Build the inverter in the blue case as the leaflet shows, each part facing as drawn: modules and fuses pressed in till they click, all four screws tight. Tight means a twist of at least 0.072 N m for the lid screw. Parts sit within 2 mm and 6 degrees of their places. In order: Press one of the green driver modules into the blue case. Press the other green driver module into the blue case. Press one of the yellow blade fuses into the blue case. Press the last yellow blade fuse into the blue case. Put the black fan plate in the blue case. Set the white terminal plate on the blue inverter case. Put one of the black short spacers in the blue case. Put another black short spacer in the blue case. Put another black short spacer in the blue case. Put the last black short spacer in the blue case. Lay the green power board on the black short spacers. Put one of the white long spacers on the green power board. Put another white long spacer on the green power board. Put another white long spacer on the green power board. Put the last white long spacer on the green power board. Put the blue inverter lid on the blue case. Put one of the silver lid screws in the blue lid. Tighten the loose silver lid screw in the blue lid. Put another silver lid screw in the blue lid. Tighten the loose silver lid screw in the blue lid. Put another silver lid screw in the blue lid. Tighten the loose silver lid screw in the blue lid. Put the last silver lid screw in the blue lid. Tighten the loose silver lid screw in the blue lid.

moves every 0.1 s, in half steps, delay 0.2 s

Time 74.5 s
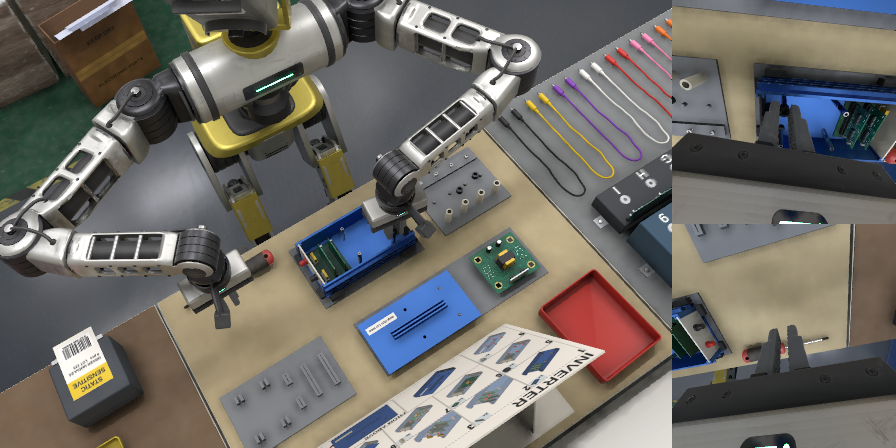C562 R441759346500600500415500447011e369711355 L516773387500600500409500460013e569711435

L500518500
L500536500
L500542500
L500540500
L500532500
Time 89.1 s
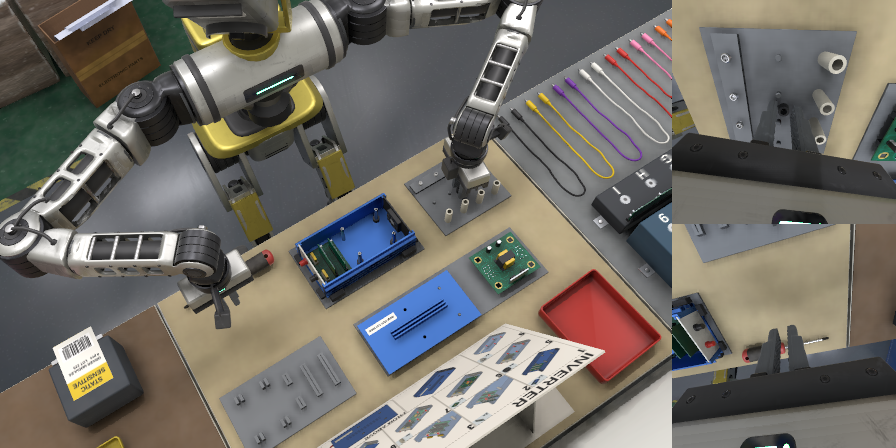C562 R441759346500600500415500447011e369712355 L552784416500600500534500406019e579715482

hold
hold
hold
L500496500
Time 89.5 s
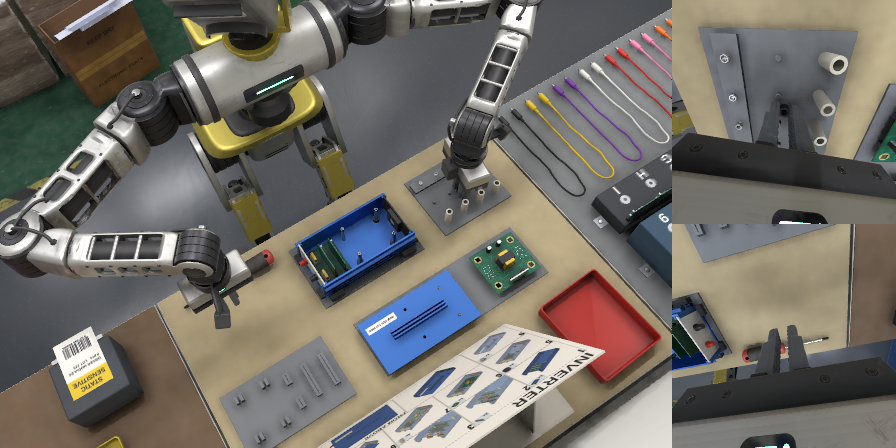C562 R441759346500600500415500447011e369712355 L552785416500600500534500406012e579715482

L500480500
L500458500
L497440500500502500500
L492434497500506500500
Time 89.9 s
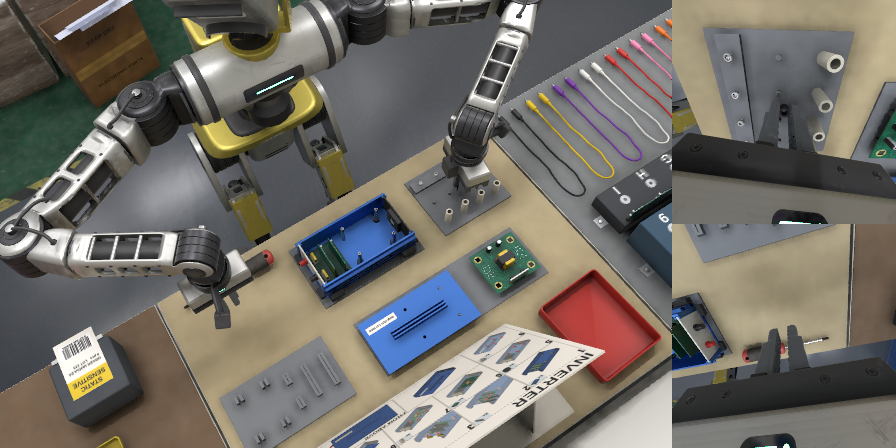C562 R441759346500600500415500447011e369712355 L552782416500600500534500406012e578715482

L474450489500516500500
L457472479501528499500
L448488475501534499500
L445496474500536500500e500492441
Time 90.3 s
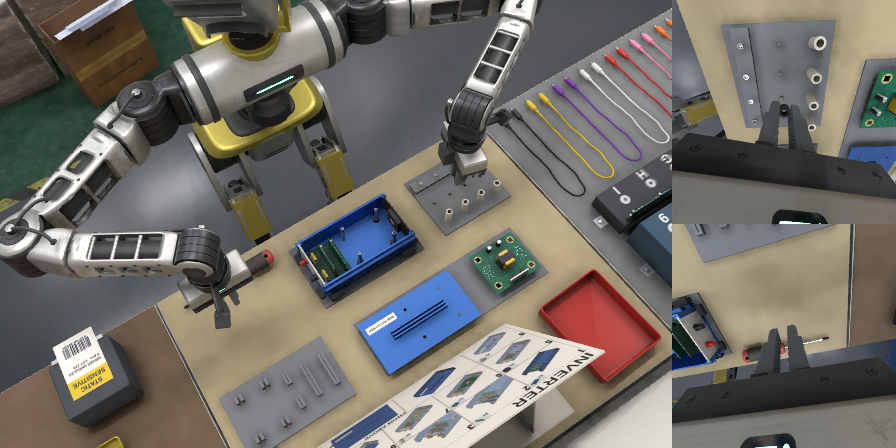C562 R441759346500600500415500447011e369712355 L548770415500600500526500403012e579712481

L443500476499536501500e499490445
L443500476499536501500
L445500474501536501500
L445500474500536500500
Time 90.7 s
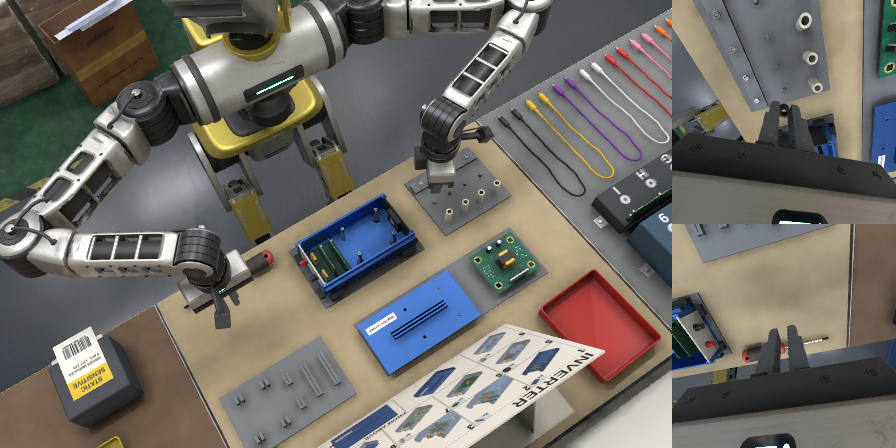C562 R441760346500600500415500447011e369712355 L536769409500600500499500400012e579710469

L445500474500536500500
L445500474500536500500
L443500473499536501500
L442500474499534501500
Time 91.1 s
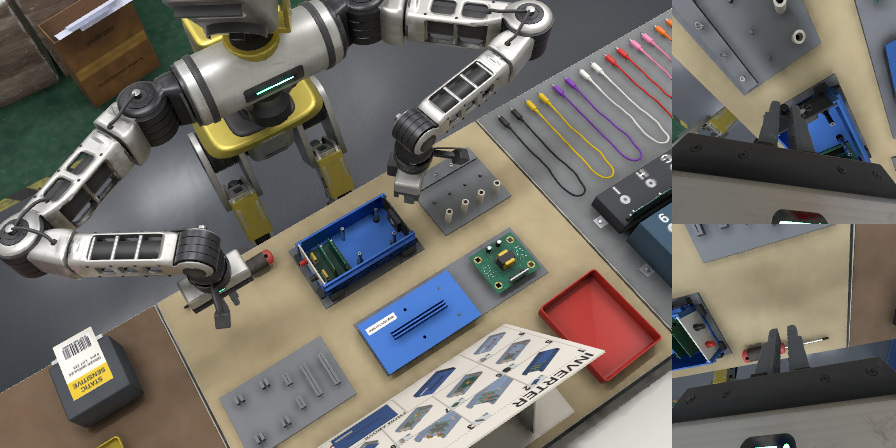C562 R441759346500600500415500447011e369712355 L523769404501600500471501404012e577710454

L443500476500534500500
L445500474500536500500e469492439
L445500474500536500500
L446500476500536500500
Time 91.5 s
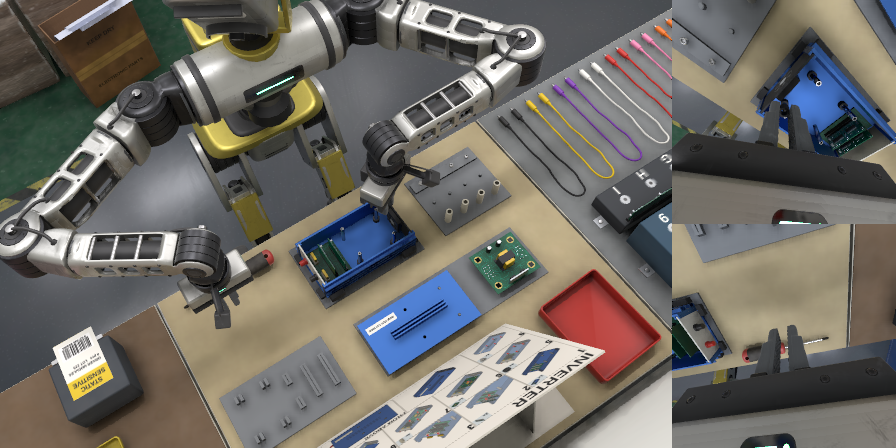C562 R441759346500600500415500447011e369712355 L511769398501600500447500415012e571710440

L446500476500536503500
L446500476500534503500
L452500479500530500500
L463502482499524499500
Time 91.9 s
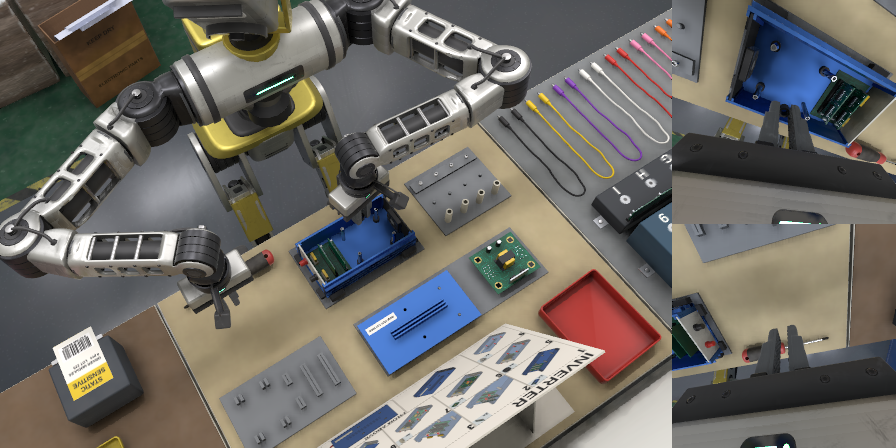C562 R441759346500600500415500447011e369712355 L499769393500600500426500433012e563709428

L477506489500516500500
L486508494500510500500
L493506498
hold
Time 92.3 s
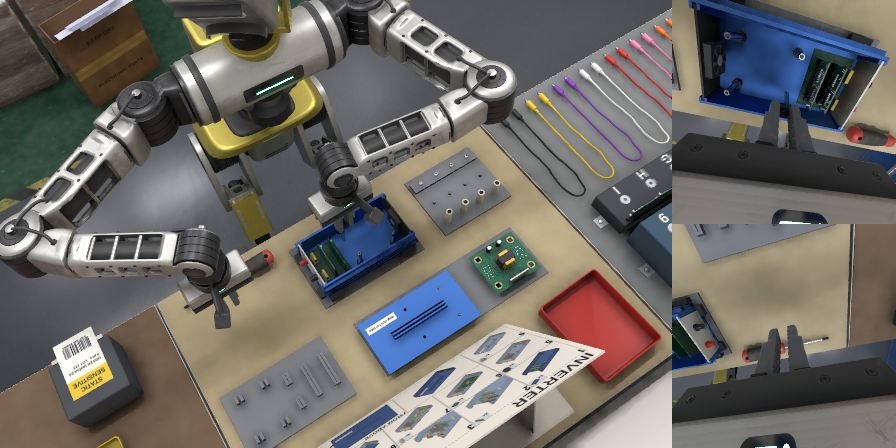C562 R441759346500600500415500447011e369712355 L491770390500600501416501446012e557710420

hold
hold
L499504499501500501500
L499506499
L500508500
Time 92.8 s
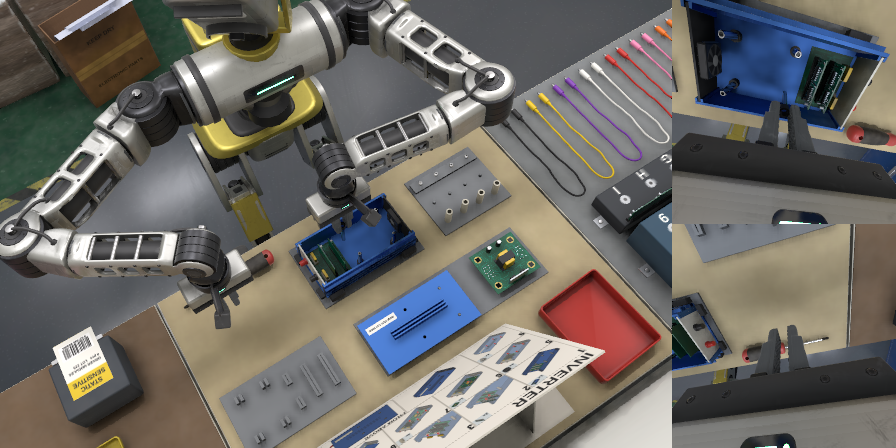C562 R441759346500600500415500447011e369712355 L491770389500600500415500447012e556710420

L500510500
L500510500
L500508500
hold
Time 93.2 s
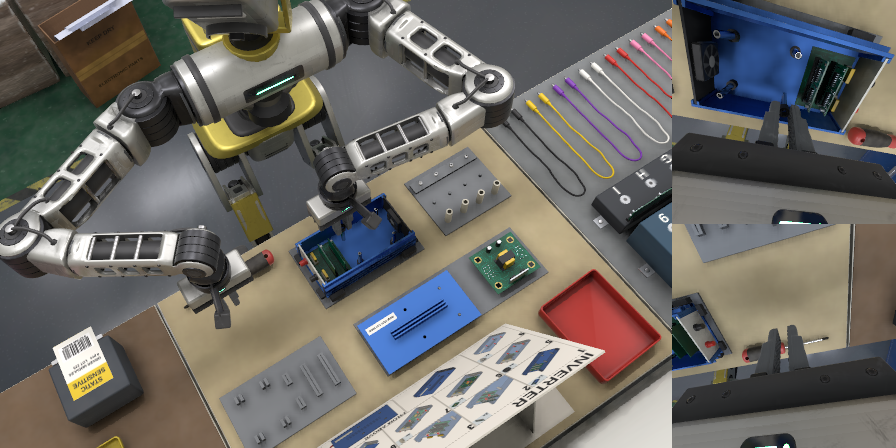C562 R441759346500600500415500447011e369712355 L491772389500600501415500447012e556711419

hold
hold
L500518500
L500536500
L500542500
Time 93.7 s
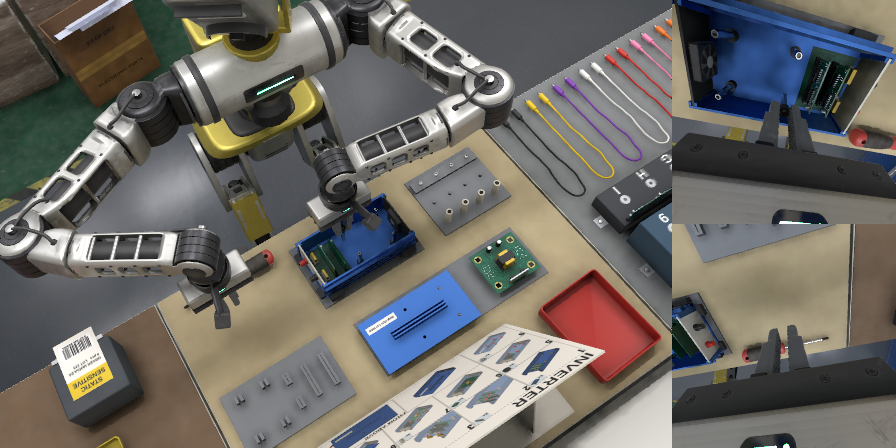C562 R441759346500600500415500447011e369712355 L491773389500600501415500447012e556712419

L500540500
L500532500
L500520500
L500508500
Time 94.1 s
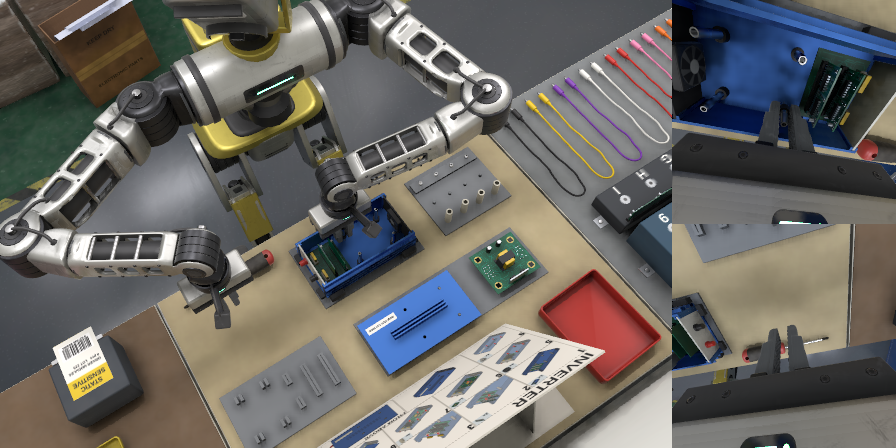C562 R441759346500600500415500447011e369712355 L491781389500600501415500447012e556717419

hold
hold
L500502500500500500514
L500502500500500500506
hold
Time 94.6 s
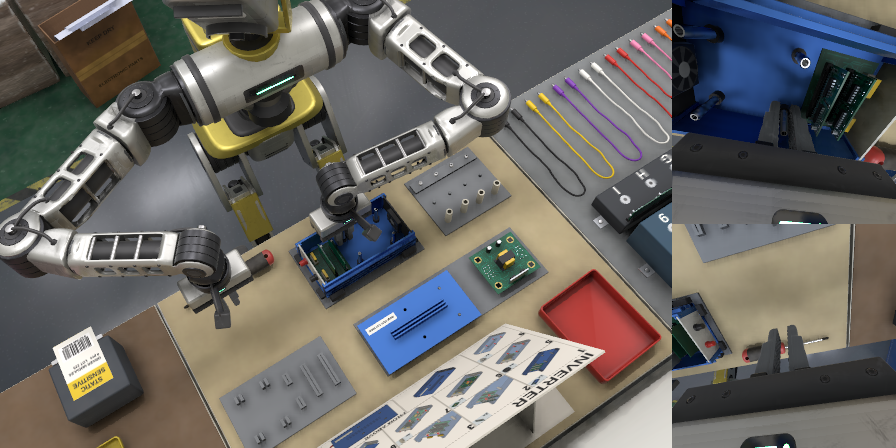C562 R441759346500600500415500447011e369712355 L491784389500600501415500447012e555718419

hold
L500488500
L499466501
L500446500
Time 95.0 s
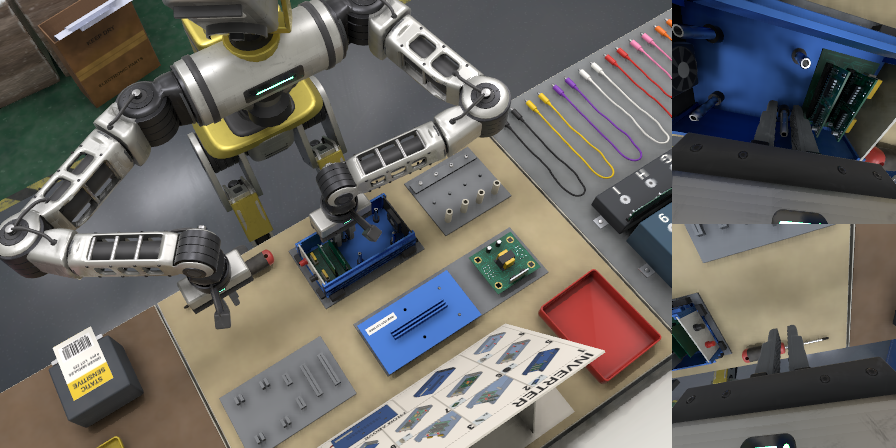C562 R441759346500600500415500447011e369712355 L491784389500600501415500447018e555718419

L504432499
L526438496
L560458489
L589478482500500500531
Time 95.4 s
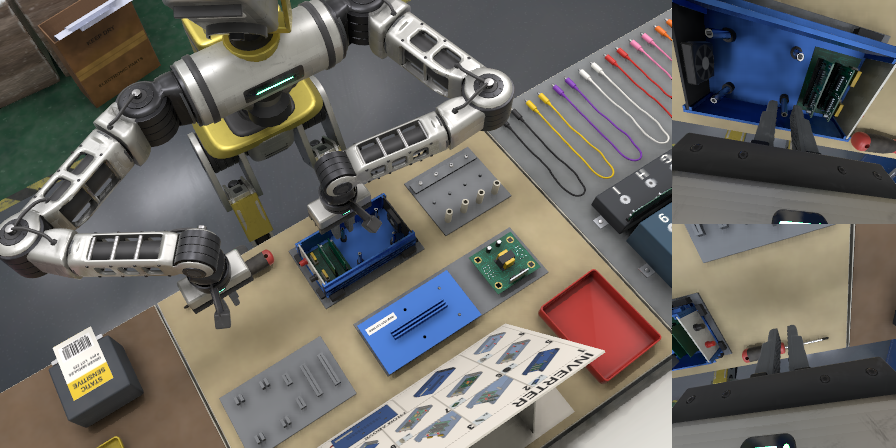C562 R441759346500600500415500447011e369712355 L491773389500600500415500447018e556712420

L602494478
L606502480e541496560
Re501498501 L607506479e535498554
L606504477
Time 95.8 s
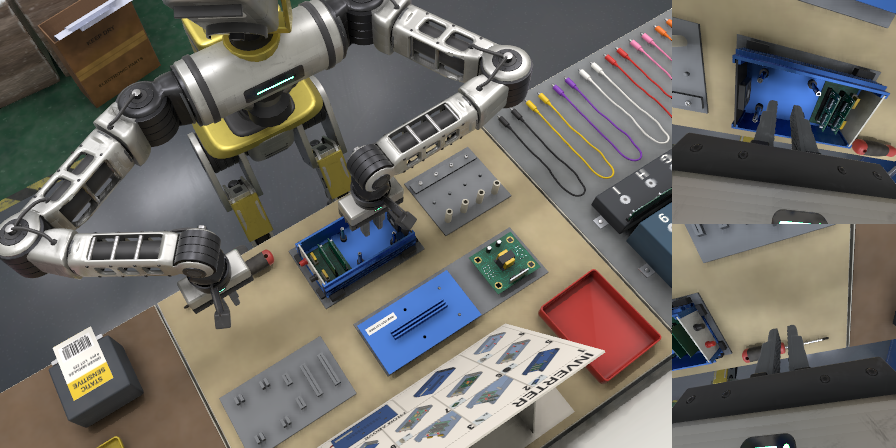C562 R441759346500600500415500447011e369712355 L508767386500600500415500447018e565710430

L607504479
L606508480
L606504480
L606504480499500499500
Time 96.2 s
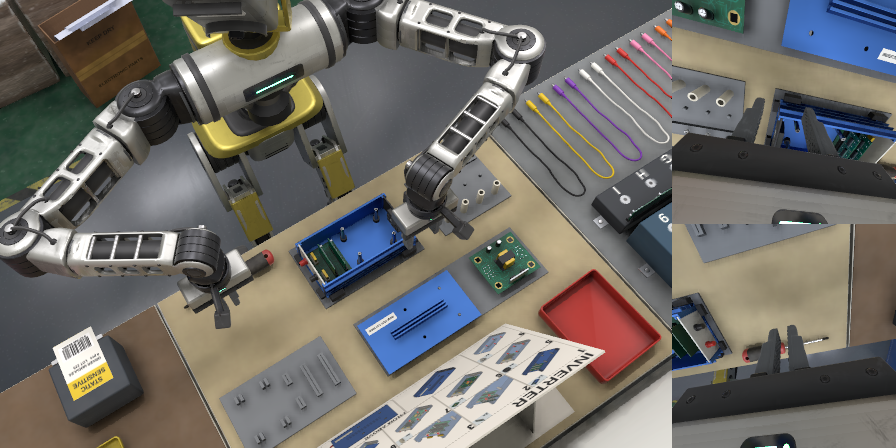C562 R441759346500600500415500447011e369712355 L532768381499600501415500447049e572710441

L604504479
L597504480
L586504482
L563506486
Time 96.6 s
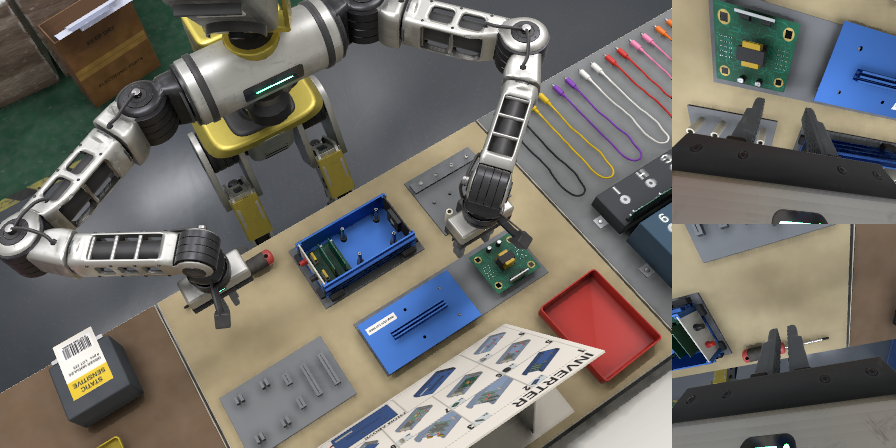C562 R441759346500600500415500447011e369712355 L555769376499600500415500447049e574711446

L536514492
L516514497
hold
L500502500
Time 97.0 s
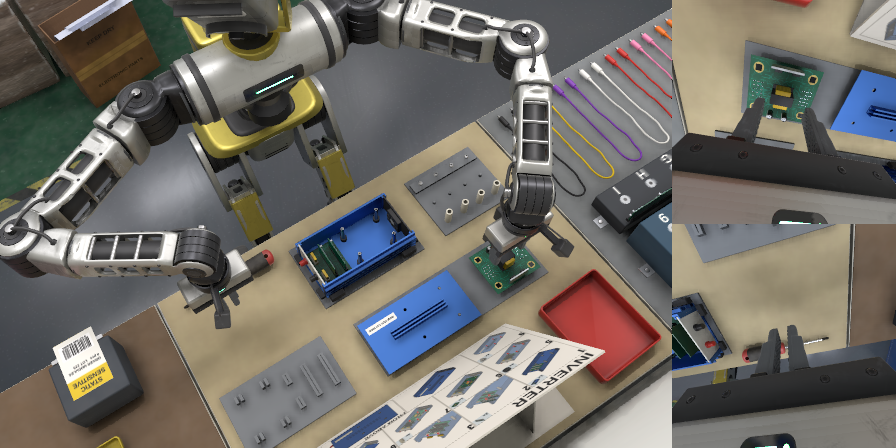C562 R441759346500600500415500447011e369712355 L569770373499600500415500447049e573713445

hold
hold
L500508500
L500518503
L500528503
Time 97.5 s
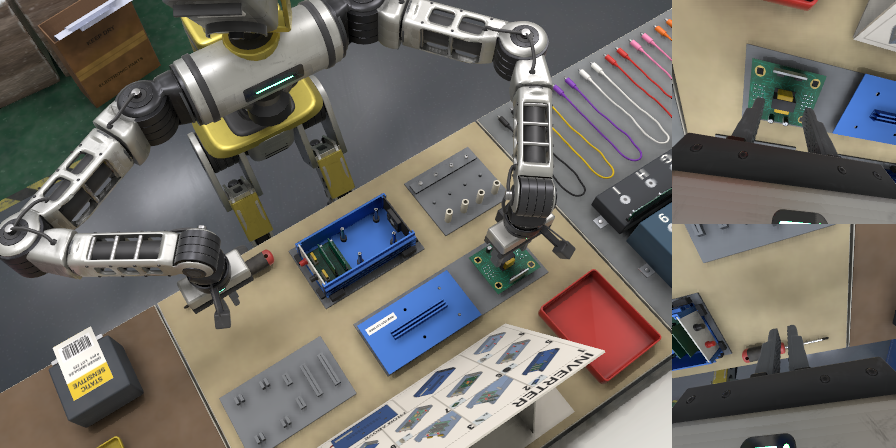C562 R441759346500600500415500447011e369712355 L570772373500600500415500447049e573713445

L500532500
L499528499
L500516500
L500506500
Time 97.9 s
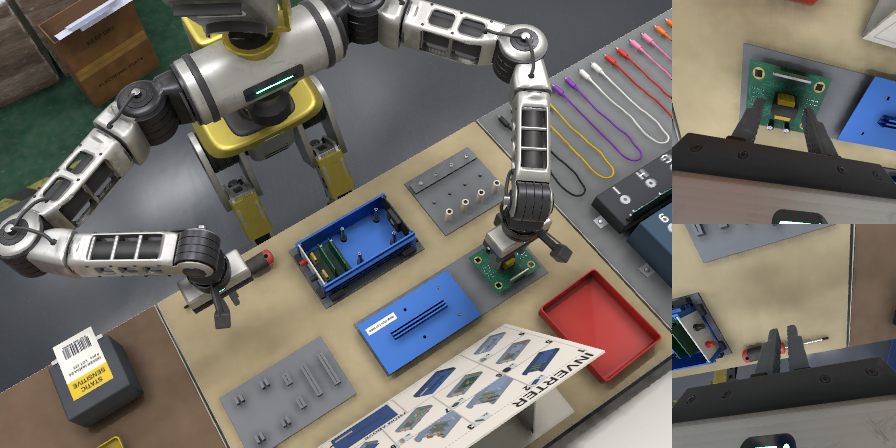C562 R441759346500600500415500447011e369712355 L570778374500600500415500447049e573715445

hold
hold
L500500500500500500460
L500500500500500500460
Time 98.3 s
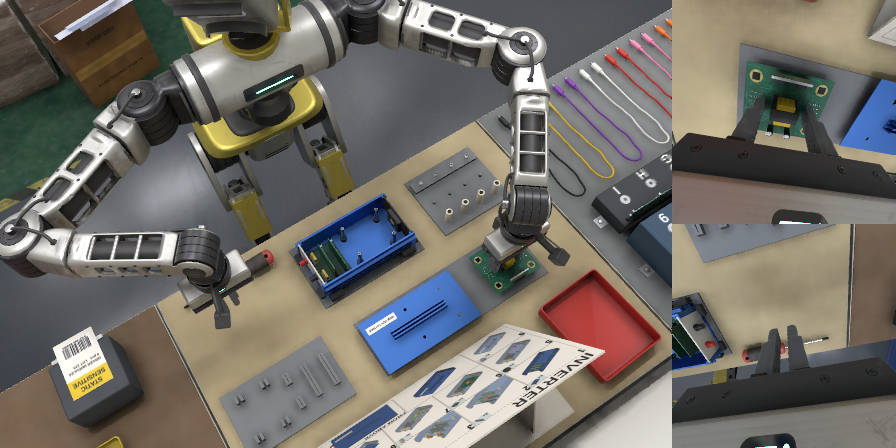C562 R441759346500600500415500447011e369712355 L570780373500600500415500447049e573716445

L500500500500500500460
hold
L500496500
L500480500
L497460500
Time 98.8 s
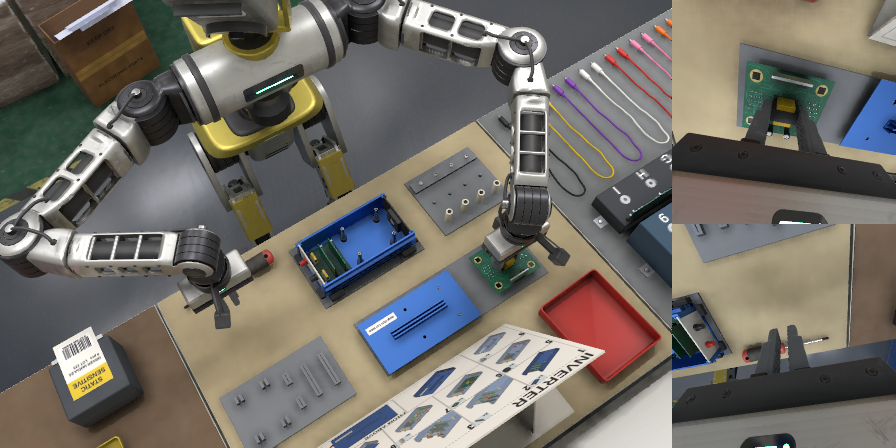C562 R441759346500600500415500447011e369712355 L570780374500600500415500447031e573716445

L486444502
L471440507e502470509
L441458513e501474504
L414484518
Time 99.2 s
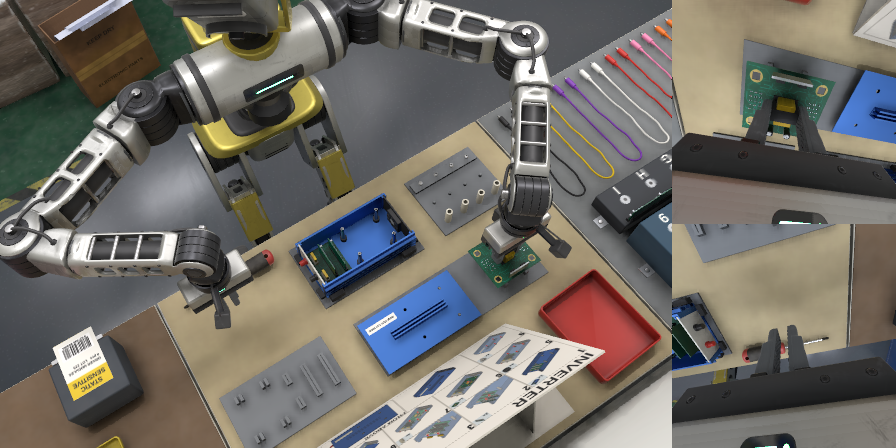C562 R441759346500600500415500447011e369712355 L568771374500600500415500447031e574713446

L403498520
L401498519
L400500520
L401500522
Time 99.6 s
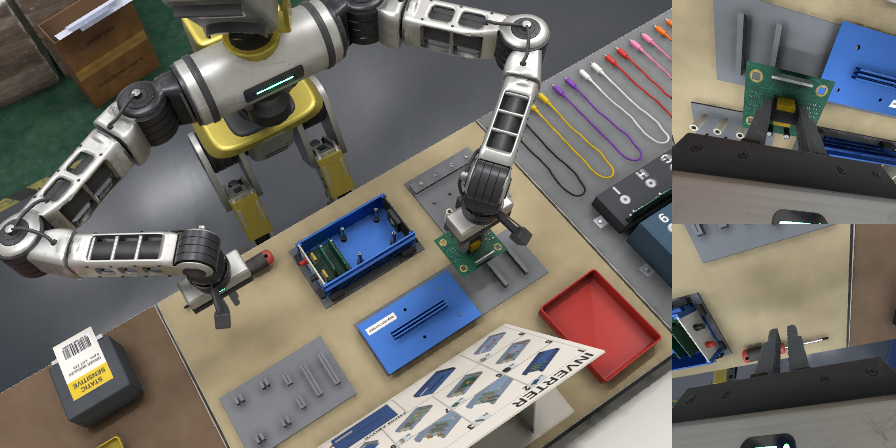C562 R441759346500600500415500447011e369712355 L549767378501600500415500447031e574710446

L400500520
L400498520
L403498520
L407500519e474490456
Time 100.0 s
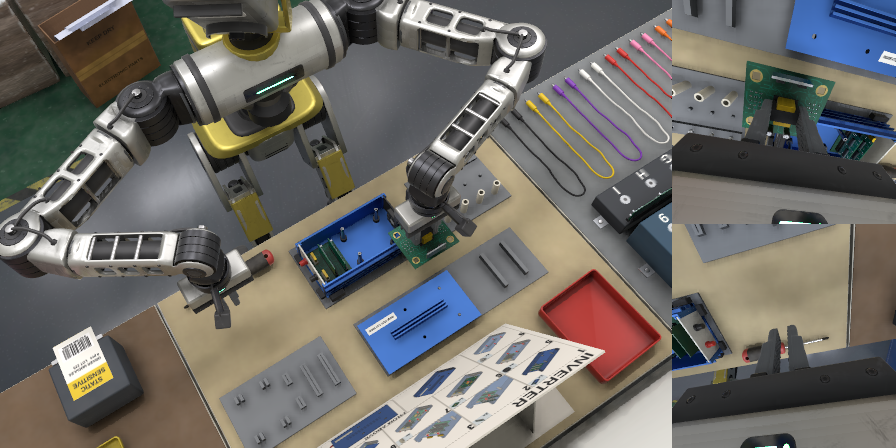C562 R441759346500600500415500447011e369712355 L527767383500600500415500447031e572710441

L418500517e472490458
L434500514
L457504509
L476510506
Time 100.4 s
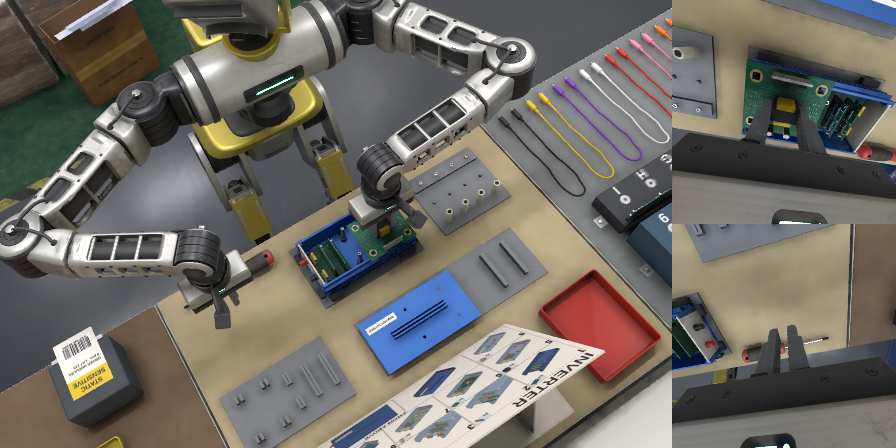C562 R441759346500600500415500447011e369712355 L508767387501600500415500447031e566708431

L489508502
hold
hold
hold
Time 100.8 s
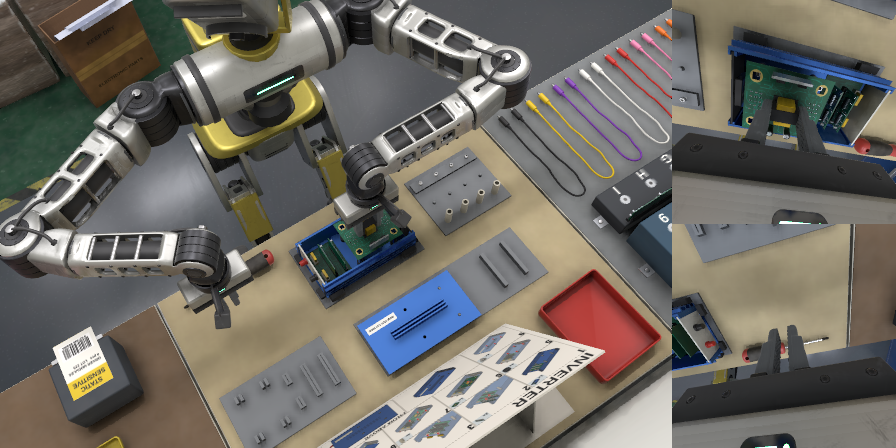C562 R441759346500600500415500447011e369712355 L503769388500600500415500447031e563709428

L503502500
L503506500
L500508500
L500508500
L500508500
L500506500
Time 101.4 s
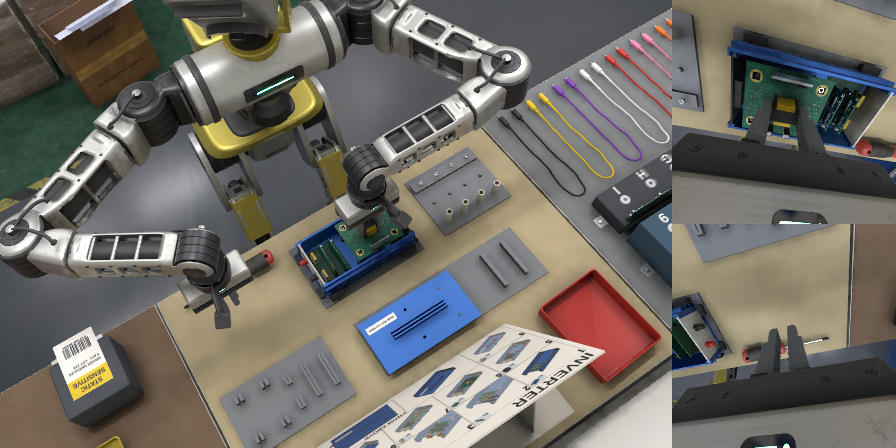C562 R441759346500600500415500447011e369712355 L504770388500600500415500447031e563710428

L500504500
hold
hold
hold
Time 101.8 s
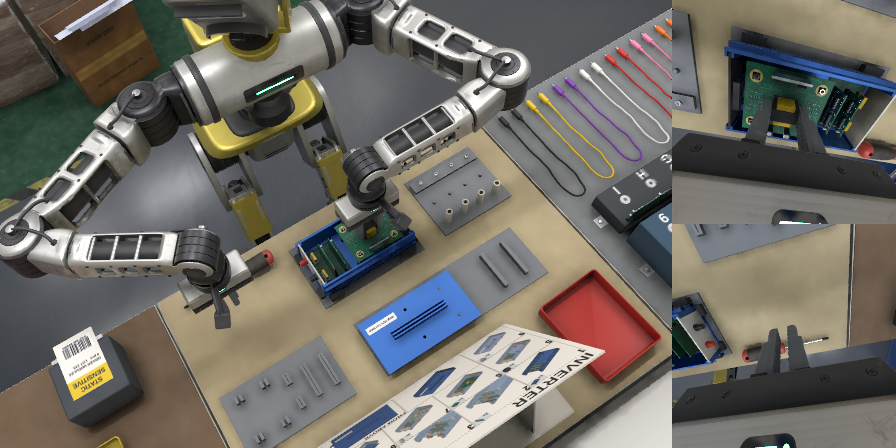C562 R441759346500600500415500447011e369712355 L504771388500600500415500447031e563711428

L500514500
L500528500
L500532500
L500528500
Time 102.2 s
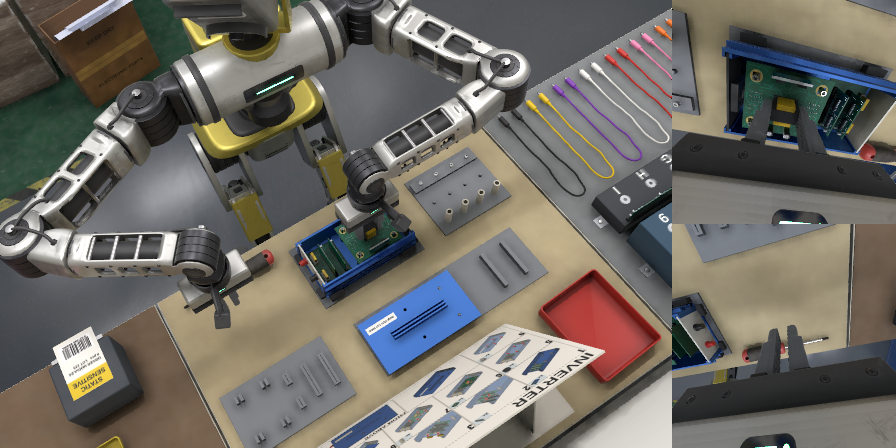C562 R441759346500600500415500447011e369712355 L504774388500600500415500447031e563711428

L500522500
L500516500
hold
hold
